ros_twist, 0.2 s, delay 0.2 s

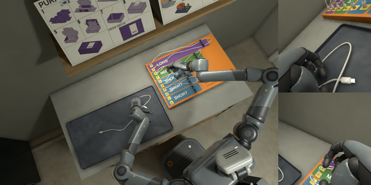R 594 -217 179, -1 50 -87, 100 3 0, 13, tips 17 26 107, 26 67 109, 6 44 75, -13 40 67. L 617 58 4, -1 0 -100, -88 48 0, 5, tips 17 -31 107, 25 -62 109, 6 -44 75, -13 -40 66. Base. Camera 286 218 1508, 25 -14 -96, -63 -77 -5

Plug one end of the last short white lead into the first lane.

right_twist: {linear: {x: 0.000, y: 0.000, z: 0.000}, angular: {x: 0.00, y: 0.00, z: 0.00}}
right_gripper: {position: 0.013}
right_thumb: {thumb_x: 0.000, thumb_y: 0.000, thumb_z: 0.000}
right_index: {index_x: 0.000, index_y: 0.000, index_z: 0.000}
right_middle: {middle_x: 0.000, middle_y: 0.000, middle_z: 0.000}
right_ring: {ring_x: 0.000, ring_y: 0.000, ring_z: 0.000}
left_twist: {linear: {x: 0.000, y: 0.000, z: 0.000}, angular: {x: 0.00, y: 0.00, z: 0.00}}
left_gripper: {position: 0.000}
left_thumb: {thumb_x: 0.000, thumb_y: 0.000, thumb_z: 0.000}
left_index: {index_x: 0.000, index_y: 0.000, index_z: 0.000}
left_middle: {middle_x: 0.000, middle_y: 0.000, middle_z: 0.000}
left_ring: {ring_x: 0.000, ring_y: 0.000, ring_z: 0.000}
cmd_vel: {linear: {x: 0.000, y: 0.000}, angular: {z: 0.00}}
